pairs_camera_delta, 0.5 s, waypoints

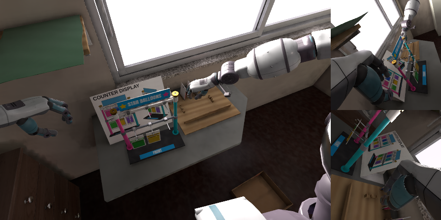R 165 -76 964, -10 42 90, -99 -12 -5, 3, tips 22 41 153, 24 75 155, 9 55 93. L -362 52 563, 17 49 85, -55 77 -33, 36, tips 22 -30 153, 34 -86 155, 9 -86 154. Base. Camera 865, -5 -64 -77

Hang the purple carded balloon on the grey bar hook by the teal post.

R: position x=+9 y=-103 z=+104 rotation rx=-1.2 ry=-13.3 rz=-18.4 grip=+1 thumb thumb_x=+0 thumb_y=+0 thumb_z=+0 middle middle_x=+0 middle_y=+0 middle_z=+0 | L: position x=+1 y=+0 z=+0 grip=+1 thumb thumb_x=+0 thumb_y=+0 thumb_z=+0 index index_x=+0 index_y=+0 index_z=+0 middle middle_x=-1 middle_y=+0 middle_z=+0 | base forward=+0 left=+0 turn_left=+0.0
